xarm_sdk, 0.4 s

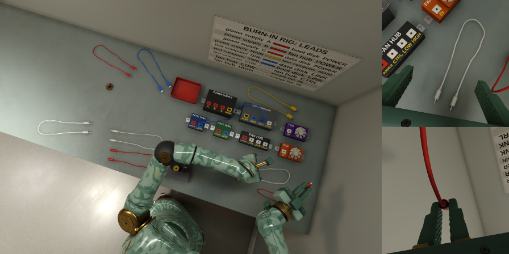R 681 -109 323, 96 -9 -25, 11 99 6, 11. L 632 43 167, 40 -24 -88, -55 -84 -2, 90. Base. Camera 391 218 1272, 13 13 -98, 74 -67 1
right.set_servo_cartesian([681.0, -109.3, 323.0, 166.5, 75.0, 160.4])
right.set_gripper_position(89)
left.set_servo_cartesian([632.5, 42.7, 166.8, -178.5, -27.8, -33.7])
left.set_gripper_position(695)
base.move(0.0, 0.0, 0.0)

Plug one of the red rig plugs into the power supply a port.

right.set_servo_cartesian([680.0, -95.5, 379.0, 166.5, 80.0, 169.6])
right.set_gripper_position(0)
left.set_servo_cartesian([623.0, -34.5, 112.8, -180.1, -24.5, -49.5])
base.move(0.1, -0.1, 0.0)
